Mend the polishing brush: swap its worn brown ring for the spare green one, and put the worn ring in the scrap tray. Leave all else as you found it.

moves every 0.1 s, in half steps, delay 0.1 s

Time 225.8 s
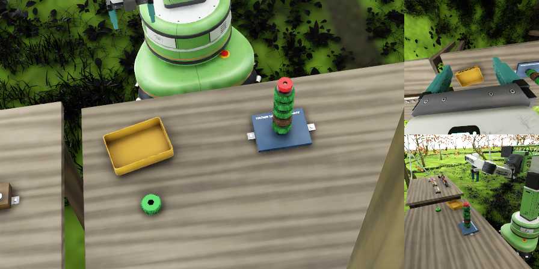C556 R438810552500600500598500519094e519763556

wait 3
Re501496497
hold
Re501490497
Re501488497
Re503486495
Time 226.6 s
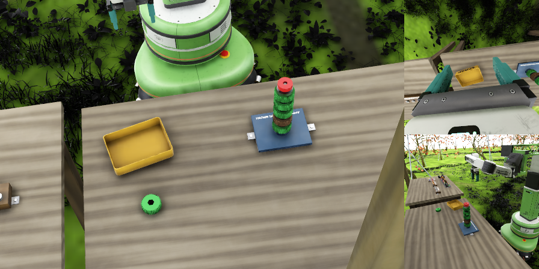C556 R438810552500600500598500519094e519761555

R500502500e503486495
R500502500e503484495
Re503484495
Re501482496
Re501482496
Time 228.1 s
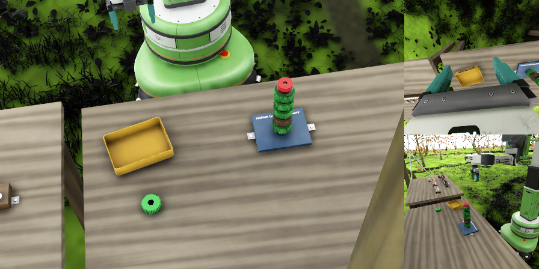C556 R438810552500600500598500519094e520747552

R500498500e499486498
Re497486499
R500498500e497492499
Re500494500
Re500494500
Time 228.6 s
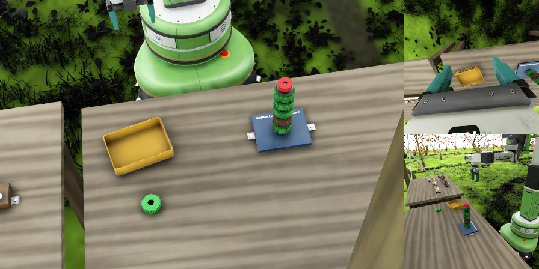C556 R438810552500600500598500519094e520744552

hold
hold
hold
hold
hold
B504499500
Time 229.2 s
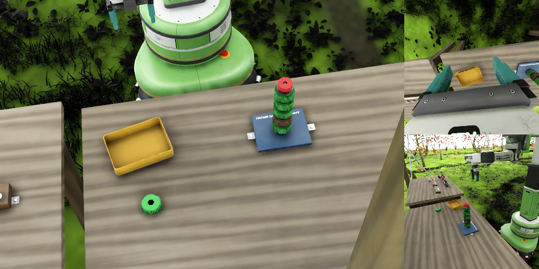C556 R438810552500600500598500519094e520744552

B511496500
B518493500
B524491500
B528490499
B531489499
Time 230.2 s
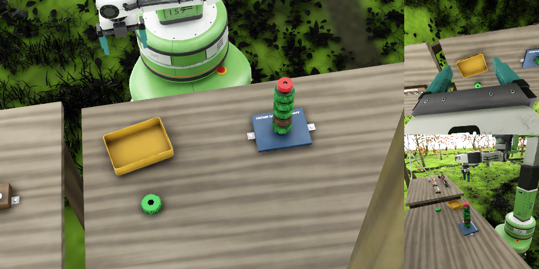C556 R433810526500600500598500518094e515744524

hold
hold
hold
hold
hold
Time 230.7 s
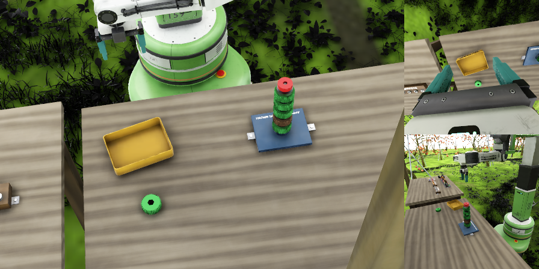C556 R433810524500600500598500518094e515744523

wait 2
R502500499500502500500
R503500497500504500500
R504498492500506500500
R507498489498508501500
R510498486498512501500
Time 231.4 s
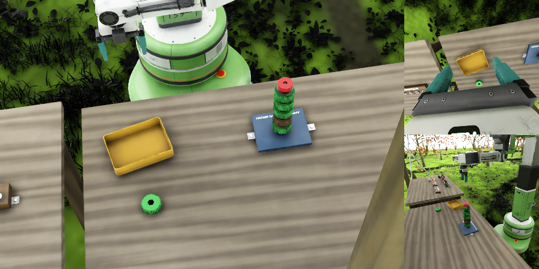C556 R434810522500600500599500514094e516744524

R512498484498514501500
R513498481500516500500e515510508
R516498478498518501500e516514510
R519498475498522501500e518512509
R523498474497524499500e521510512
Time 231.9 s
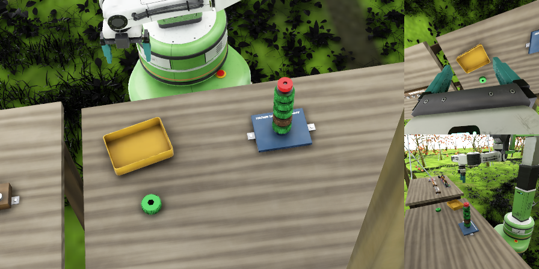C556 R438810517499600499600501498094e520747526

R527498472497526499500
R528498470497528499500
R532498469497530499500e524512517
R536498467497532499500e530512520
R540498466497532499500e530512522
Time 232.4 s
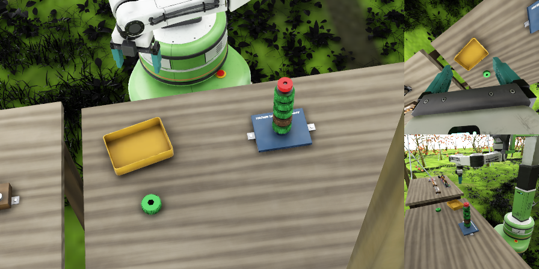C556 R446809508499600497596500471094e526749531

R543496465497534499500e531512524
R546496466497536499500e531510526
R550500467497538497500e527516525
R555498468497540497500e528512527
R557498469499540496500e528508527
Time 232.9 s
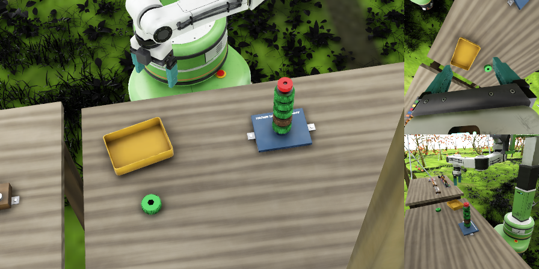C556 R459809499499600495580497440094e534752537

R560498472499540496500e526512527
R563498473499540496500e526516529
R567498474499542496500e527512531
R569500478499542496500e525514532
R572500481499542496500e526512534
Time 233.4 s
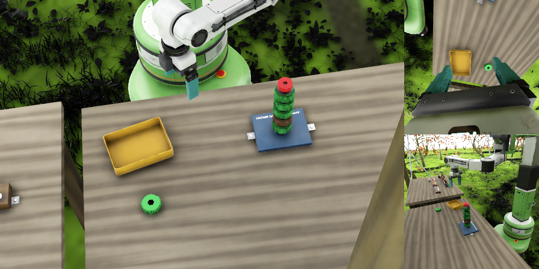C556 R476809492500600494552495415094e541756545

R573502485499542496500e526512536
R574502487501542496500e524514534
R573502491501542496500e522516535
R574502495501540496500e522512537
R575502499501540496500e520512536
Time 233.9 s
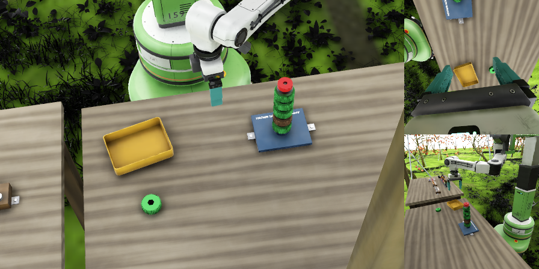C556 R496809489501600494516494401094e548760555

R571502500503540497500e517516532
R570502503503538497500e517514534
R570502507501536497500e518510536
R568504510501536497500e515510535
R564504511504536499500e512514532
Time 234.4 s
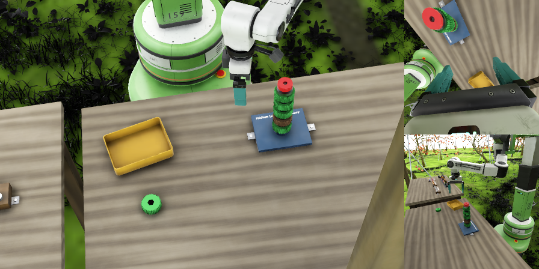C556 R515810490502600496481496402094e552763565

R561504512504534499500e512510530
R557504515502530499500e512508530
R555504516502528499500e509512529
R552504517502528499500e509510527
R547504516502526499500e508506525
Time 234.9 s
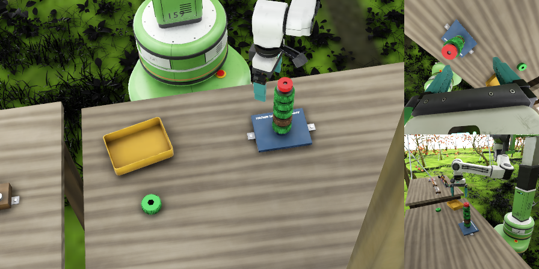C556 R531811494501600498454499411094e555766572

R543504518502524499500e507504523
R539504517502522499500e505508522
R534504514503518501500e504508518
R530502514503516501500e503508516
R523502512500514500500
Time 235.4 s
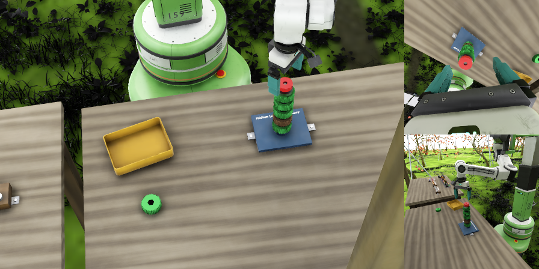C556 R541813498500600500437500422094e557768578

R520502510500512500500
R518502509500510500500
R513500506500506500500
R506500504500504500500
hold
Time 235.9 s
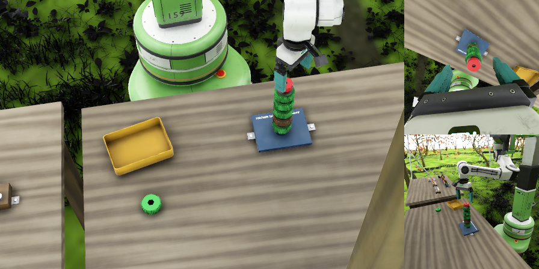C556 R545813500500600500431500427094e557768580

hold
R498500501500500500462
R493512504500508500500
R487524511500518500500
R483534514500528500500
R482538514500532500500
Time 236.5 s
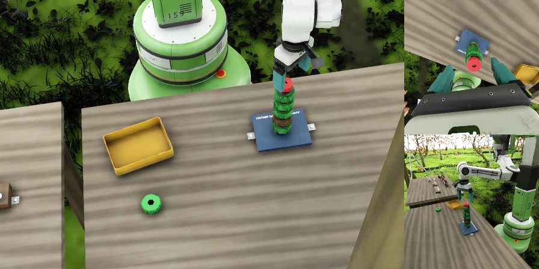C556 R543817501500600500425500434077e557771582

R487538511502534499500
R492536507500534500500
R497528503500528500500
R499520503500522500500
R500510500500512500500
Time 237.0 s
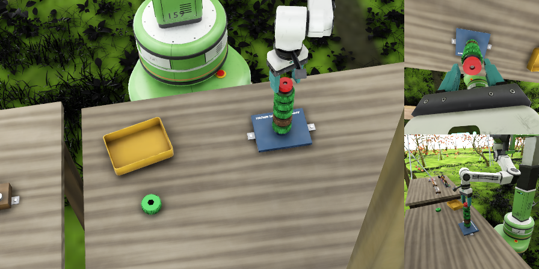C556 R541826503500600500409500458056e556774584

R500504500
hold
hold
R500498500500500500472
hold
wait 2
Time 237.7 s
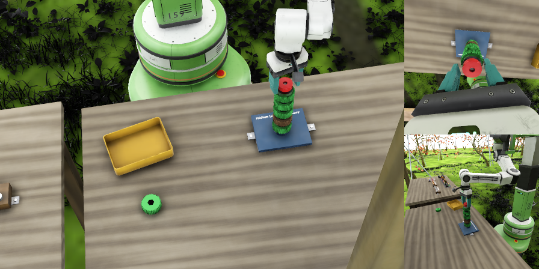C556 R541827503500600500408500462054e556775584

hold
hold
R503500501
hold
R503500501500492500500
R503500501500456500500
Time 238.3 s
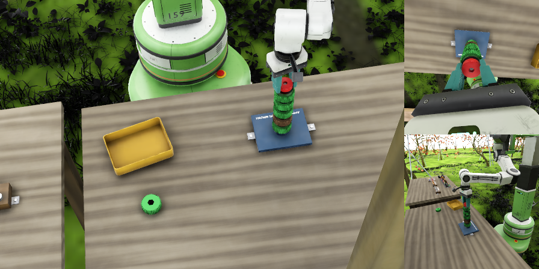C556 R540827503500600500408500461038e556775584

R503500501500416500500
R503500501500396500500
R503500503500392500500
R503500503500392500500e496512501
R503500503500390500500e503494501
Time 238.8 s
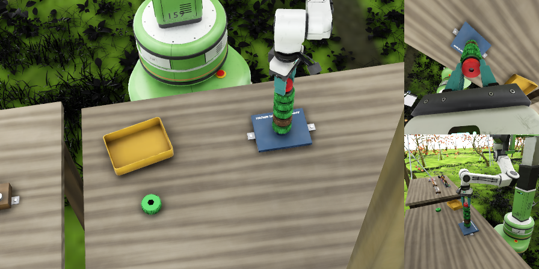C556 R540827503500600500463500407038e554780583

R503500503500390500500
R504500505500392500500e501500504
R504500505500392500500e503494503
R504500505500390500500
R504500507500390500500e502498506
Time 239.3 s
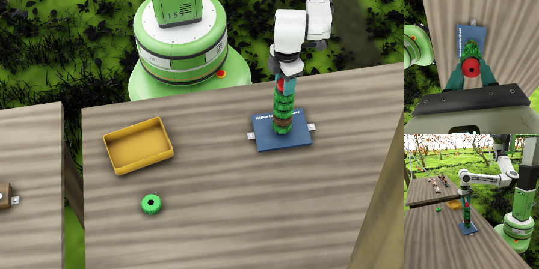C556 R540827502500600500557500418038e554780583

R504500507500392500500e504496505
R504500507500392500500e499504504
R502500508500390500500e502500506
R502500508500390500500e500502506
R502500508500392500500e502500506
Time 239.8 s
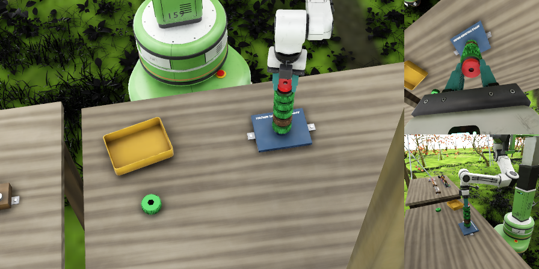C556 R540827502500600500600500504038e554779583

R501500508500392500500e502498506
R501500508500392500500e499506504
R501500508500392500500e502498506
R501500508500392500500e501500504
R500500506500392500500e499506504
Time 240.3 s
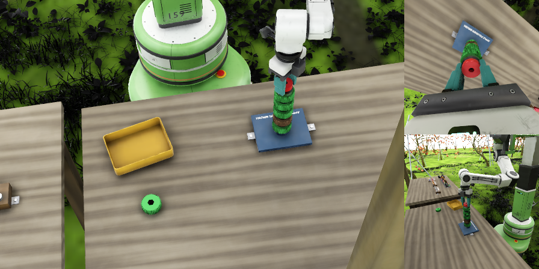C556 R541827502500600500552500585038e555779583

R498500507500392500500e501498504
R498500507500392500500
R499500504500392500500e497510503
R499500504500392500500e503496503
R499500504500392500500
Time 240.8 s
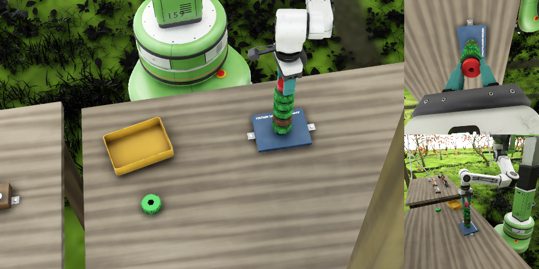C556 R541827503500600500457500590038e555779583

R499500504500390500500e494516502
R499500503500398500500
R499500503500436500500
R501500502500476500500
hold
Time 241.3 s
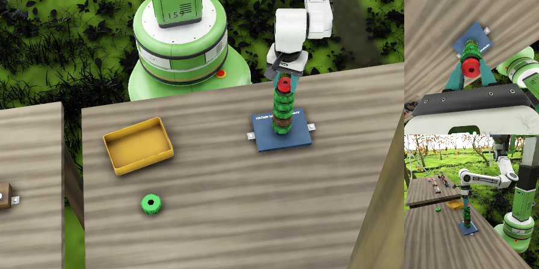C556 R541826503500600500406500535038e553783583

R501500502
R501500502500498500510
hold
hold
hold
hold
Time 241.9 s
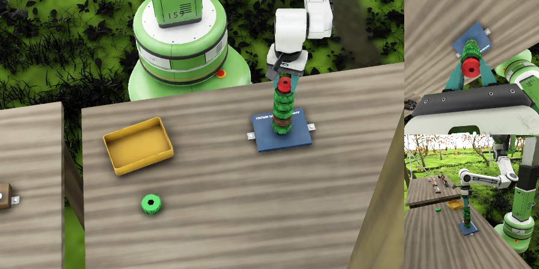C556 R541826503500600500406500533038e553783583

hold
R500500500500508500500
R500498500500546500500e507484502
R500498500500588500500
R498498501500608500500e511472503
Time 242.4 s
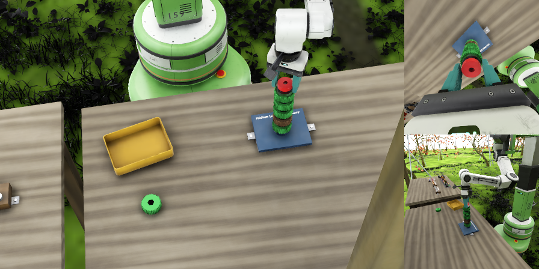C556 R541826503500600500416500554048e554781584

R498500501500612500500
R500500500500612500500
R500500500501612502500e509476501
R500498500501612502500
R500498500500612500500e509474501
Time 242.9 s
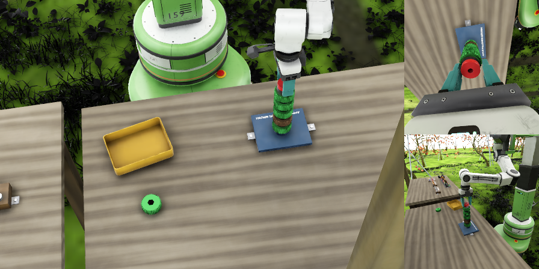C556 R541827503500600500504500600048e556774584

R500500500500612500500
R500500500500612500500
R500500500500612500500e506476500
R498498501500612500500
R501498502500612500500
